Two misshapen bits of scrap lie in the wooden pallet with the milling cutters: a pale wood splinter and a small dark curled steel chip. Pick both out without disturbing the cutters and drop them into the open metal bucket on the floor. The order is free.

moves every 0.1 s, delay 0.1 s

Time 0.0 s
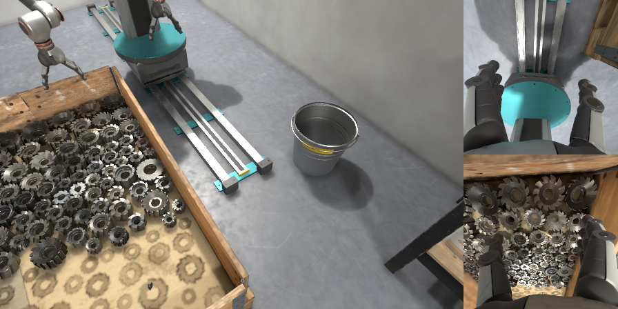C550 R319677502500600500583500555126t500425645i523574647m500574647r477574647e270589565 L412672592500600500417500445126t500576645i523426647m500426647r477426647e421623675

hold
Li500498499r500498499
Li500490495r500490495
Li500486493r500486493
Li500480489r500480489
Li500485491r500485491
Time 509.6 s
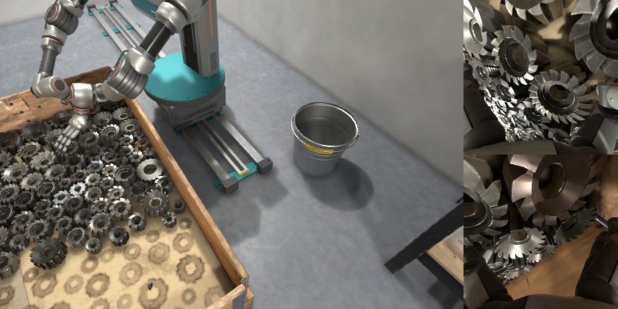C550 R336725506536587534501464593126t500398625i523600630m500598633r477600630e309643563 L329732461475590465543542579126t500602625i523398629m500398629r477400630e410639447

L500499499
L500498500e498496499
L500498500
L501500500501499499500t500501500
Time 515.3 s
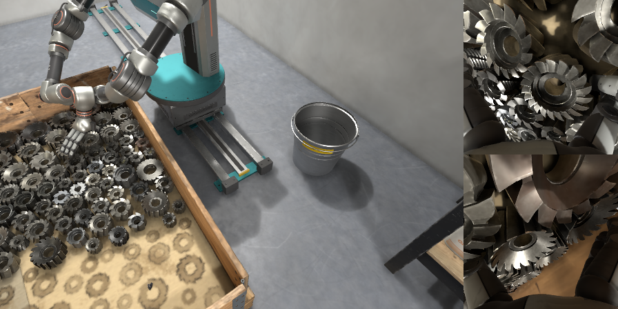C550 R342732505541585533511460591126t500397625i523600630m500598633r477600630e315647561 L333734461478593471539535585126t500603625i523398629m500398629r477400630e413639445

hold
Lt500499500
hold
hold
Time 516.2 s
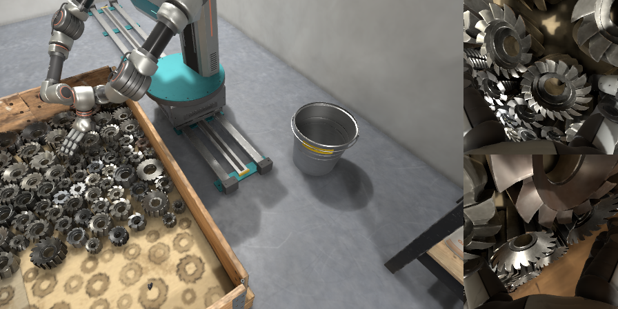C550 R342733505540585533511460591126t500397625i523600630m500598633r477600630e315647561 L333734461478593471539535585126t500602625i523398629m500398629r477400630e413639445

Rt500502500
hold
hold
hold
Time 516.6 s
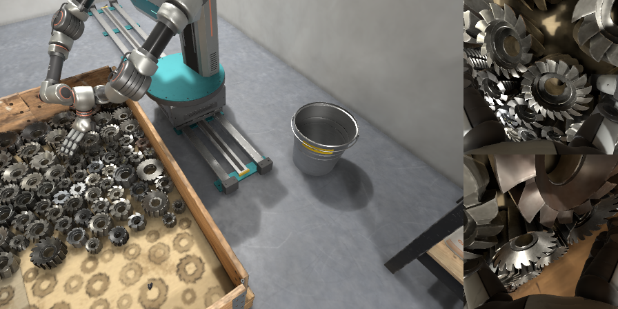C550 R342732505541585533511460591126t500398625i523600630m500598633r477600630e315647560 L333734461478593471539535585126t500603625i523398629m500398629r477400630e413639445

R500500501 L500500500
R501499501 L500499500
R501498501t500499500 L500497500
R501498500 L499496500
R501499500 L499497500
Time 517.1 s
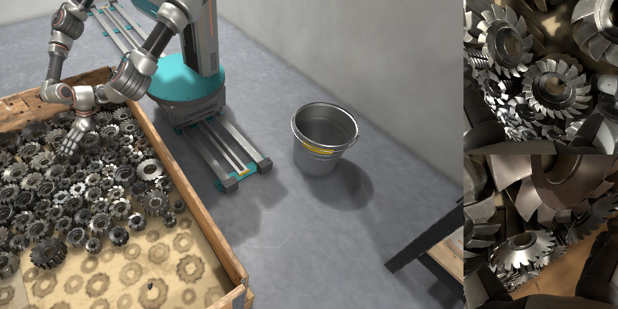C550 R342732505540585533511460591126t500397625i523600630m500598633r477600630e314647561 L333733461478593471539535585126t500603625i523398629m500398629r477400630e413639445

R502500501 L499497500
hold
L500499500
R500501500
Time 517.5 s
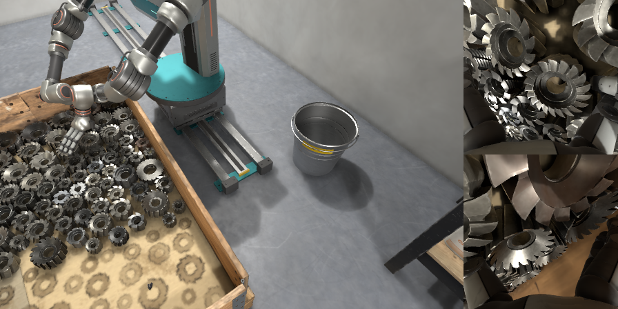C550 R342732505541585533511460591126t500397625i523600630m500598633r477600630e314647561 L332732461478593471539535585126t500603625i523398629m500398629r477400630e413638444

hold
R500501500
R500501500
hold
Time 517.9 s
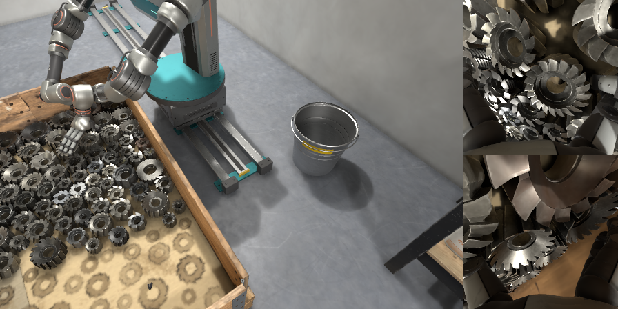C550 R342732505541585533511460591126t500397625i523600630m500598633r477600630e315647561 L332732461478593471539536585126t500603625i523398629m500398629r477400630e413638444

hold
hold
hold
hold
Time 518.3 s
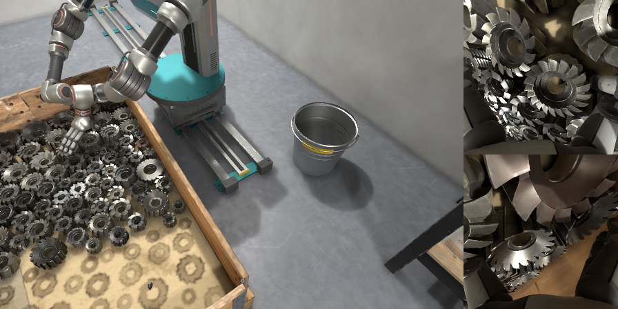C550 R342732505541585533511460591126t500397625i523600630m500598633r477600630e315647561 L332732461478593471539536585126t500603625i523398629m500398629r477400630e413638444

R500501499
hold
R500500500
hold
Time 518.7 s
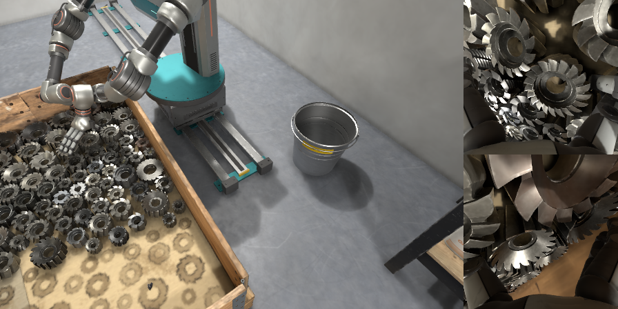C550 R342732505541585533511460591126t500397625i523600630m500598633r477600630e315647561 L332732461478593471539536585126t500603625i523398629m500398629r477400630e413638444

hold
Rt500501500
hold
R499500500
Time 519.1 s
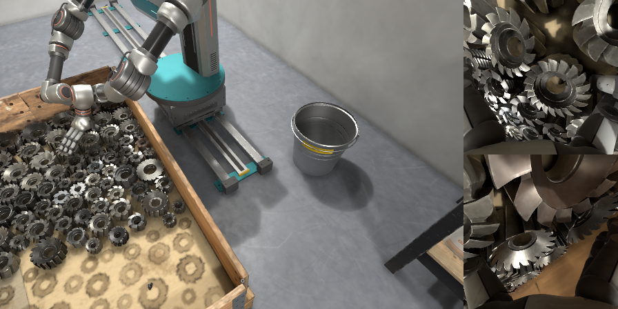C550 R342732505541585533511460591126t500398625i523600630m500598633r477600630e315647561 L332732461478593471539535585126t500603625i523398629m500398629r477400630e413638444

hold
hold
Rt500499500
hold
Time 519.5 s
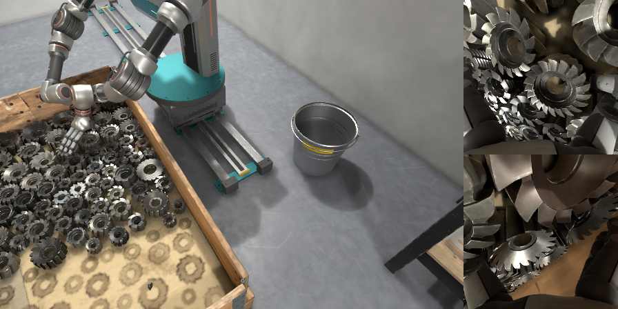C550 R342732505541585533511460591126t500398625i523600630m500598633r477600630e315647561 L332732461478593471539535585126t500603625i523398629m500398629r477400630e413638444

hold
hold
L499500501500501499500
L499500502500502498500
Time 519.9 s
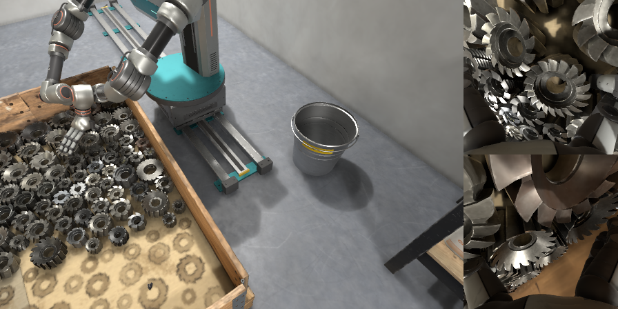C550 R342732505541585533511460591126t500397625i523600630m500598633r477600630e315647561 L332732461479593471540535585126t500603625i523398629m500398629r477400630e413638445

L499500502499503498500
L498500501499503498500
L498501501499503497500
L499501502
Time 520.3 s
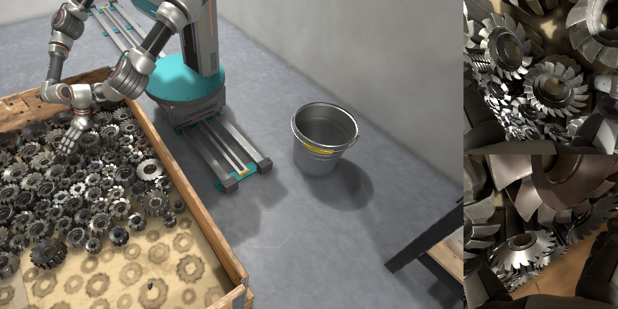C550 R342732505541585533511460591126t500397625i523600630m500598633r477600630e315647561 L332732462480594471544535583126t500603625i523398629m500398629r477400630e411638445

L499501502500501499500
L500502501
L500502500
hold
